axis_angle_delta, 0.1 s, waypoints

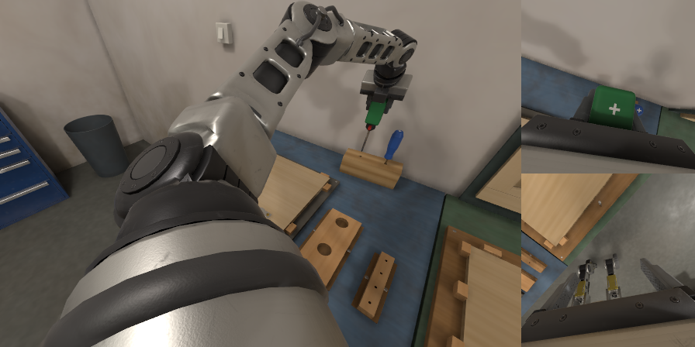R 370 -161 1049, 0 0 -100, 0 -100 0, 110. L 615 579 1054, 43 35 -83, 63 -77 0, 42. Base. Head 72 39. Camera 67 82 1305, 24 74 -63, 95 -31 0

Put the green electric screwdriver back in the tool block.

right position: -0.1 0.0 0.0
left position: 0.4 0.1 0.0; rotation: 0.10 -0.83 -0.54 0.6; gripper: 3.2
base: 0.0 0.0 0.0
head: -0.1 0.0
